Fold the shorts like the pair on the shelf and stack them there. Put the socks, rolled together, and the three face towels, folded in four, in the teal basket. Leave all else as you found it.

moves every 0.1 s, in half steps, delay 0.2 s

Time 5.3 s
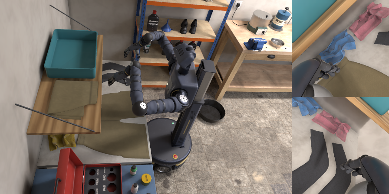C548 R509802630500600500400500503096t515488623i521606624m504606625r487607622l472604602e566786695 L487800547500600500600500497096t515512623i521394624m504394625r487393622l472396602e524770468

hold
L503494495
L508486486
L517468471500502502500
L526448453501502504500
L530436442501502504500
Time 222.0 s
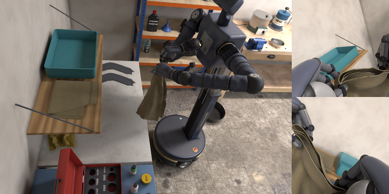C548 R554729532453584473413450495000t517535625i522550626m504548626r488547622l473549609e578762595 L548722500486584552577542453000t524445618i520429625m505459622r488445622l473413610e645672439

hold
hold
hold
hold
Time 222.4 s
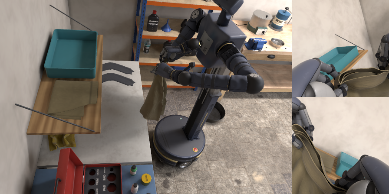C548 R554729532453584473413450495000t517535625i522550626m504548626r488547622l473549609e578762595 L548722500486584552577542453000t524445618i520429625m505459622r488445622l473413610e645672439

hold
hold
hold
hold
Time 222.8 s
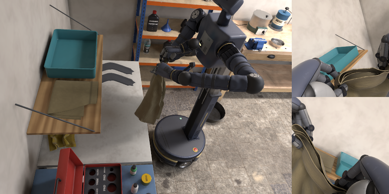C548 R554729532453584473413450495000t517535625i522550626m504548626r488547622l473549609e578762595 L548722500486584552577542453000t524445618i520429625m505459622r488445622l473413610e645672439

hold
hold
hold
hold
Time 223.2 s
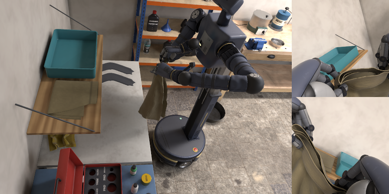C548 R554729532453584473413450495000t517535625i522550626m504548626r488547622l473549609e578762595 L548722500486584552577542453000t524445618i520429625m505459622r488445622l473413610e645672439

hold
hold
hold
hold
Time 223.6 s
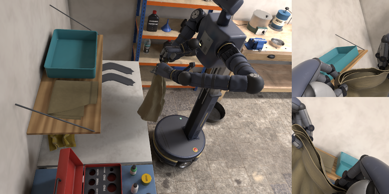C548 R554729532453584473413450495000t517535625i522550626m504548626r488547622l473549609e578762595 L548722500486584552577542453000t524445618i520429625m505459622r488445622l473413610e645672439

hold
hold
hold
hold
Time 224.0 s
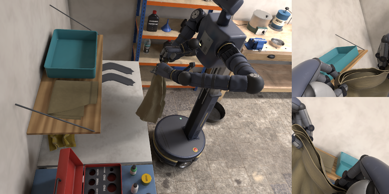C548 R554729532453584473413450495000t517535625i522550626m504548626r488547622l473549609e578762595 L548722500486584552577542453000t524445618i520429625m505459622r488445622l473413610e645672439

hold
hold
hold
hold
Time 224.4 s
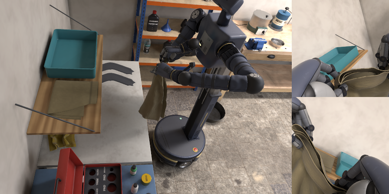C548 R554729532453584473413450495000t517535625i522550626m504548626r488547622l473549609e578762595 L548722500486584552577542453000t524445618i520429625m505459622r488445622l473413610e645672439

hold
hold
hold
hold
